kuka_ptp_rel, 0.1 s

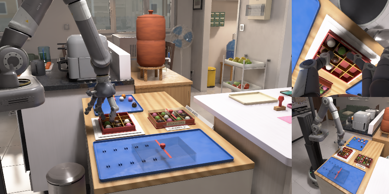R joints -5 26 -10 135 -6 20 -116, 438 -51 70, 3 -8 -100, -31 95 -9, 39, tips 0 -32 176, 30 125 157, 0 30 178, -30 125 157. Torso joints 808. Base. Camera -8 -1214 535, 47 83 -29, 87 -50 -1

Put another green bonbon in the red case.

PTP_REL {A1 -1.51, A2 0.14, A3 -1.31, A4 -0.10, A5 0.86, A6 0.20, A7 3.28}
GRIP(38.2)
